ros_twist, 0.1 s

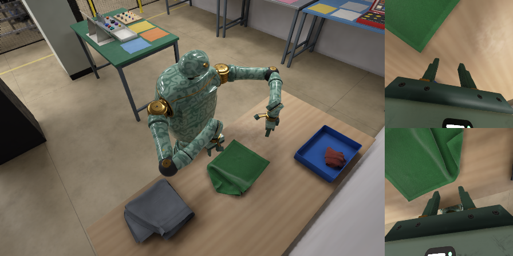R 354 -102 976, 0 -1 -100, -14 -99 1, 45. L 466 249 956, 0 1 -100, -57 82 1, 47. Base. Camera 838 -603 1975, -53 40 -75, 66 75 -6

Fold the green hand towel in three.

right_twist: {linear: {x: -0.024, y: 0.176, z: -0.051}, angular: {x: -0.02, y: 0.00, z: 0.16}}
right_gripper: {position: 0.045}
left_twist: {linear: {x: 0.091, y: -0.065, z: -0.048}, angular: {x: -0.04, y: 0.01, z: -0.31}}
left_gripper: {position: 0.047}
cmd_vel: {linear: {x: 0.000, y: 0.000}, angular: {z: 0.00}}
